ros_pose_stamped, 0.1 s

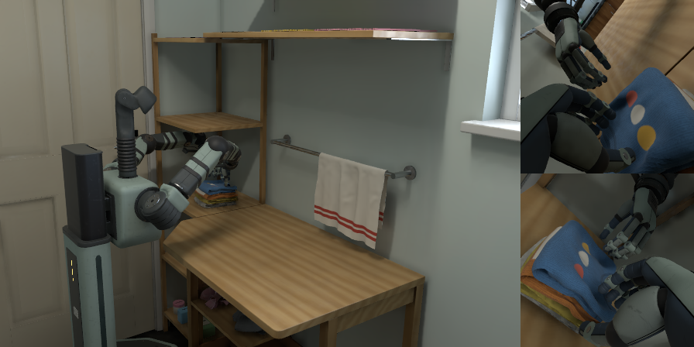R 561 148 130, 9 18 -98, 39 90 20, 36, tips 12 15 104, 18 64 105, 3 64 105, -11 64 102. L 583 285 130, 0 -20 -98, -3 98 -20, 36, tips 12 -15 104, 18 -64 105, 3 -64 105, -11 -64 102. Base. Camera -644 -1639 726, 60 76 -25, 79 -62 1
right_pose: {position: {x: 0.5612, y: 0.1481, z: 0.1302}, orientation: {x: 0.203, y: 0.974, z: 0.098, w: 0.027}}
right_gripper: {position: 0.0362}
right_thumb: {thumb_x: 0.0123, thumb_y: 0.0150, thumb_z: 0.1043}
right_index: {index_x: 0.0177, index_y: 0.0636, index_z: 0.1053}
right_middle: {middle_x: 0.0031, middle_y: 0.0641, middle_z: 0.1052}
right_ring: {ring_x: -0.0106, ring_y: 0.0639, ring_z: 0.1022}
left_pose: {position: {x: 0.5826, y: 0.2847, z: 0.1297}, orientation: {x: 0.013, y: -0.995, z: 0.102, w: 0.003}}
left_gripper: {position: 0.0363}
left_thumb: {thumb_x: 0.0123, thumb_y: -0.0150, thumb_z: 0.1044}
left_index: {index_x: 0.0177, index_y: -0.0642, index_z: 0.1052}
left_middle: {middle_x: 0.0033, middle_y: -0.0635, middle_z: 0.1051}
left_ring: {ring_x: -0.0110, ring_y: -0.0637, ring_z: 0.1021}
base: {forward: 0.0000, left: 0.0000, turn_left: 0.000}

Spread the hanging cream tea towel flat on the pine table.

right_pose: {position: {x: 0.5612, y: 0.1468, z: 0.1303}, orientation: {x: 0.203, y: 0.974, z: 0.098, w: 0.026}}
right_gripper: {position: 0.0369}
right_thumb: {thumb_x: 0.0124, thumb_y: 0.0144, thumb_z: 0.1044}
right_index: {index_x: 0.0178, index_y: 0.0635, index_z: 0.1053}
right_middle: {middle_x: 0.0031, middle_y: 0.0636, middle_z: 0.1051}
right_ring: {ring_x: -0.0105, ring_y: 0.0645, ring_z: 0.1022}
left_pose: {position: {x: 0.5827, y: 0.2835, z: 0.1300}, orientation: {x: 0.013, y: -0.995, z: 0.102, w: 0.003}}
left_gripper: {position: 0.0361}
left_thumb: {thumb_x: 0.0125, thumb_y: -0.0153, thumb_z: 0.1044}
left_index: {index_x: 0.0176, index_y: -0.0647, index_z: 0.1052}
left_middle: {middle_x: 0.0033, middle_y: -0.0643, middle_z: 0.1051}
base: {forward: -0.0022, left: -0.0370, turn_left: -0.005}
